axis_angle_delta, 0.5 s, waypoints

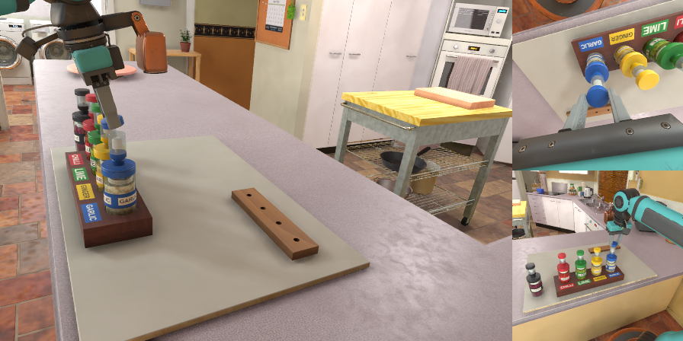R 398 112 234, 24 2 -97, -7 100 0, 35. Camera 345 -563 432, 42 82 -40, 90 -42 9

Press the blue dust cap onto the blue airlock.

position: 0.2 0.2 -1.1; rotation: 0.81 0.34 0.49 0.2; gripper: 0.0
